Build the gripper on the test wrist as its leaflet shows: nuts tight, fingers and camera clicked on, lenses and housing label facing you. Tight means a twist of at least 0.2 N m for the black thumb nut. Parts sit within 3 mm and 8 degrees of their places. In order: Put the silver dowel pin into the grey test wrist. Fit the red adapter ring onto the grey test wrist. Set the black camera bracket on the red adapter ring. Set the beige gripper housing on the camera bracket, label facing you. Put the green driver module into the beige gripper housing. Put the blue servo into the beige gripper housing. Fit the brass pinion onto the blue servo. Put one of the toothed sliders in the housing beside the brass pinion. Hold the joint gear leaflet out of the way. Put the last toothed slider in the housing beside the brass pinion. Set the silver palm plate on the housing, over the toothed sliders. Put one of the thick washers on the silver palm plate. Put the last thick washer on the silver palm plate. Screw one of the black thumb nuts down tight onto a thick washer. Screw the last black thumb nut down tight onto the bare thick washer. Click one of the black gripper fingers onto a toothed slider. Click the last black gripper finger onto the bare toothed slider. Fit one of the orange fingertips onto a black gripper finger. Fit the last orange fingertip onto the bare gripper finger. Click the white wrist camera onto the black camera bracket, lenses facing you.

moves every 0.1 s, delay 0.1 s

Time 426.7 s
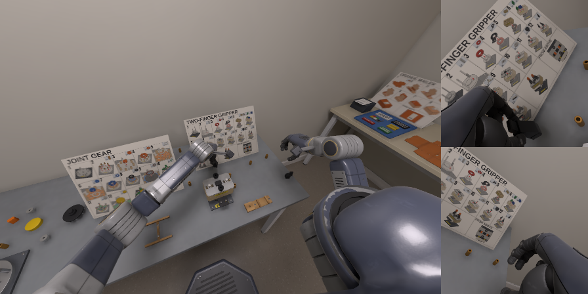C546 R572616355496599517484483597036t515522624i524572626m506572625r490540566l479539560e593616260 L491641365500600506490506401006t515468624i516438625m506455563r490458556l478459551e434606280 E480546

L517470462506482501500
L516470462506482501500
L515476463505483501500e521496505
L514485466504484502500
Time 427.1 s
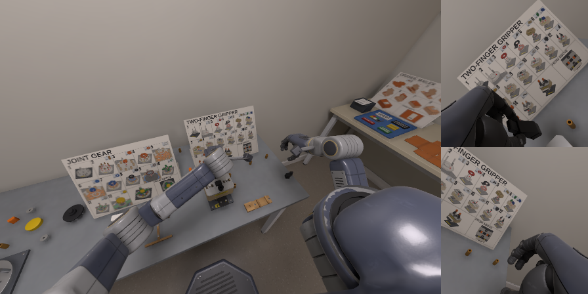C546 R571616355496599517484483597036t515522624i524572626m506572625r490540566l479539560e593616260 L498628350498599516516516403006t515468624i516438625m506455563r490458556l478458551e439609279 E480546

L511496474504487502500
L507509484502493501500
L503515492500497500500
L501514496500499500500
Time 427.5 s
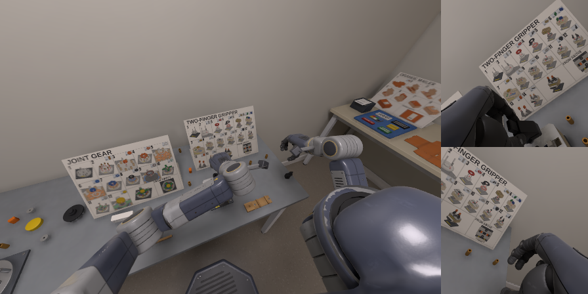C546 R571617355496599517484483597036t515522624i524572626m506572625r490540566l479539560e593616260 L502626339493598521533522408006t515468624i516438625m506455563r490458556l478458551e445610279 E480546

L500509498
hold
hold
hold
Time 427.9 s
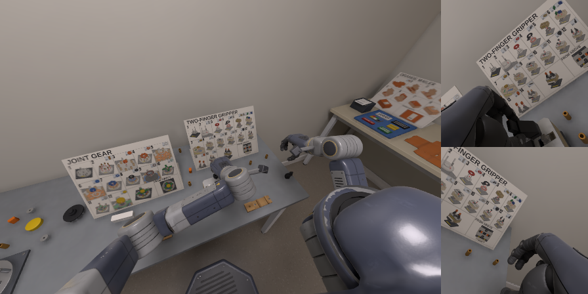C546 R571617355496599517484483597036t515522624i524572626m506572625r490540566l479539560e593616260 L503630339493598521534522409006t515468624i516438625m506455563r490458556l478458551e446611277 E480546

L502502496501499500500
L504505494502498500500t503484495r500499500
L505506493502498499500
L504505494
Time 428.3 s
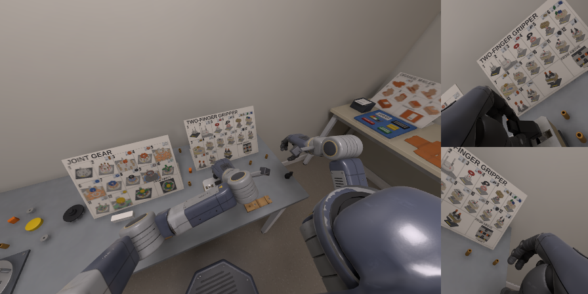C546 R571617355496599517484483597036t515522624i524572626m506572625r490540566l479539560e593616260 L504632337492597522536524410006t515468624i516438625m506455563r490457556l478458551e447612276 E480546

L502503495
L500502498
hold
hold
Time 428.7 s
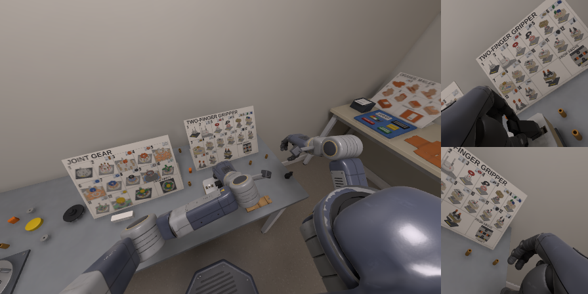C546 R571617355496599517484483597036t515522624i524572626m506572625r490540566l479539560e593616260 L505633336493597523537524410006t516468624i516438625m506455563r490457556l478458551e447613276 E480546

L499500500
L499500501
L498499503495499498500
L497498505490499496500
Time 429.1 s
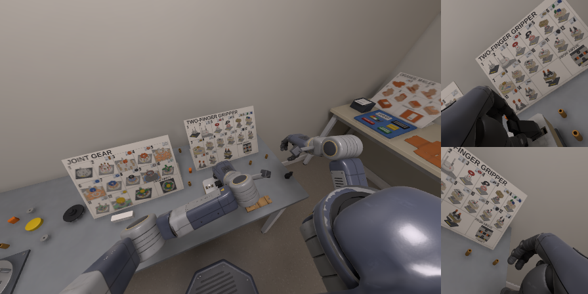C546 R571617355496599517484483597036t515522624i524572626m506572625r490540566l479539560e593616260 L505634337493597521537522410006t516468624i516438625m506455563r490457556l478458551e447613276 E480546

L497499506489500495500
L497499505490501495500
L497500503492500497500
L498501500495500498500
